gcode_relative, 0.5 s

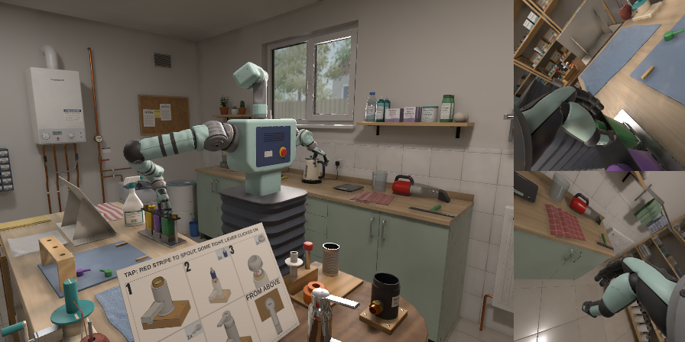R 31 -561 290, 0 0 -100, -72 -69 0, 40, tips 12 13 104, 18 66 105, 3 66 105. L 273 348 145, 0 0 -100, 100 -4 0, 42, tips 13 -12 104, 18 -66 105, 3 -67 105. Base. Camera -973 1001 571, 69 -70 -17, -71 -70 -1

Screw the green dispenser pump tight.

T1 G91 G1 X0.0 Y0.0 Z0.0 A0.0 B0.0 C0.0 S40.5
T2 G91 G1 X-0.8 Y-20.8 Z0.2 A0.0 B0.0 C0.0 S42.1
